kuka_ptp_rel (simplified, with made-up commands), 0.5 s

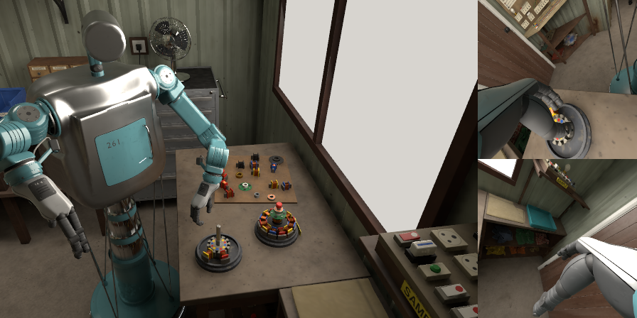R joints 59 65 -20 115 69 -99 31, 451 -375 437, 0 0 -100, 100 0 0, 96, tips 15 -12 123, 21 106 124, 4 106 125. L joints 34 24 -42 105 54 -87 -33, 397 86 143, 0 17 -99, -13 98 16, 39, tips 15 -20 124, 24 -74 125, 7 -74 126. Torso joints 408. Base. Camera 1038 -567 960, -51 67 -54, 79 62 2

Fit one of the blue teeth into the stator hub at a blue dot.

R: PTP_REL {A1 -0.13, A2 0.03, A3 0.01, A4 0.01, A5 -0.02, A6 0.10, A7 -0.01}
L: PTP_REL {A1 -23.19, A2 25.93, A3 18.79, A4 15.28, A5 7.93, A6 15.41, A7 -2.26}
L: GRIP(38.9)
